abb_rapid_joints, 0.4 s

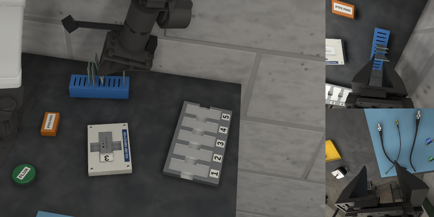R joints 1 29 70 85 90 1, 398 -295 116, -7 -1 -100, 0 100 -1, 75. L joints -30 12 106 75 99 -20, 235 449 75, -27 2 -96, -15 99 6, 25. Camera 443 -246 711, -7 69 -73, 99 15 5
T_ROB_R: MoveAbsJ [0.9,29.1,69.9,85.1,90.4,1.0], vmax, fine, tool0;
T_ROB_R: g_MoveTo 75.0;
T_ROB_L: MoveAbsJ [-30.3,12.5,105.9,74.7,98.7,-20.0], vmax, fine, tool0;
T_ROB_L: g_MoveTo 25.1;

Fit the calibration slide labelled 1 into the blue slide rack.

T_ROB_L: MoveAbsJ [-30.3,12.8,106.3,74.3,98.8,-20.0], vmax, fine, tool0;
T_ROB_L: g_MoveTo 22.7;
